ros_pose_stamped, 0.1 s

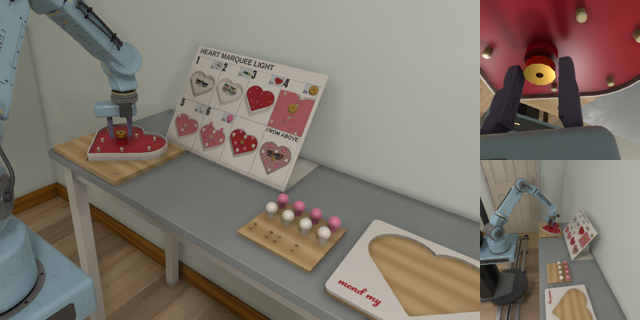R 531 233 860, 0 -1 -100, 80 -60 1, 36. Base. Camera -73 -570 1303, 73 50 -47, 60 -80 6
pose: {position: {x: 0.5313, y: 0.2327, z: 0.8600}, orientation: {x: 0.893, y: 0.449, z: -0.004, w: 0.006}}
gripper: {position: 0.0360}
base: {forward: 0.0000, left: 0.0000, turn_left: 0.000}

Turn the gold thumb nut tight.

pose: {position: {x: 0.5353, y: 0.2408, z: 0.8600}, orientation: {x: 0.761, y: 0.649, z: -0.004, w: 0.003}}
